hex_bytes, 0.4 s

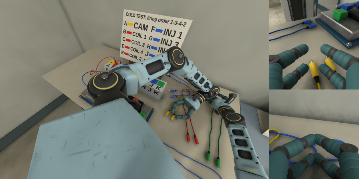R 513 484 325, 31 34 89, 94 0 -33, 0, tips 19 -4 129, 19 5 130, -19 5 130, -19 -5 130. L 222 470 193, -81 37 -46, -50 0 87, 18, tips 19 17 131, 19 -17 130, -19 -17 130, -19 17 130. Base. Head 68 52. Camera 1336, 0 79 61, 100 0 0

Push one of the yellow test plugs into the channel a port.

7FF7FF806800800800FFF8008008008008008008008008008008008007478128417F87FC804CEF800800800800800800800800800800800800800800800800800
